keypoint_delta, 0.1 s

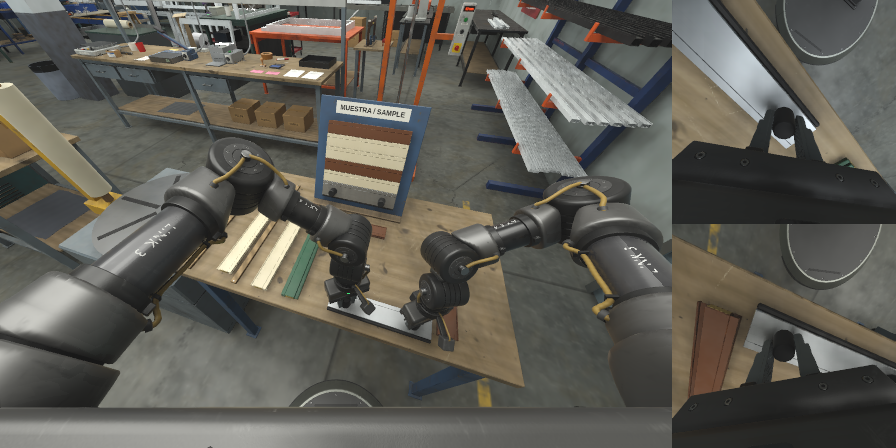R 219 642 204, 0 100 1, -94 0 -33, 28. L 29 643 265, 0 100 0, -95 0 -33, 28. Base. Head 0 49. Camera 678, 0 75 66, 100 0 0

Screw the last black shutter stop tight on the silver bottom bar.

R501500501474500489527500509 L500500501526500509473500491 B500500500
